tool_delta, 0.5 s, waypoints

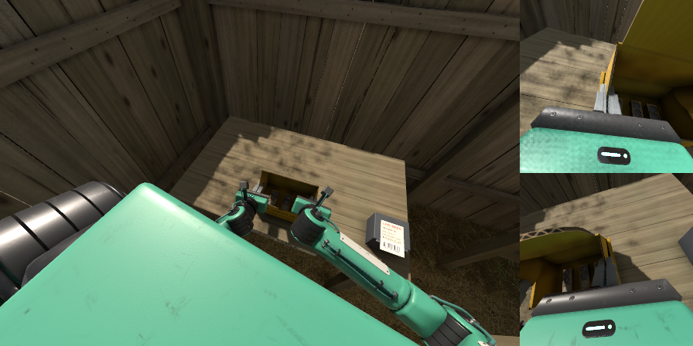R 190 623 343, 31 62 72, 91 3 -42, 2. L 4 648 422, 32 37 87, 94 -3 -33, 2. Base. Camera 1568, 0 80 60, 100 0 0

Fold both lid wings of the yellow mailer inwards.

R483501505502509495498 L481500502496511504498 B500500500
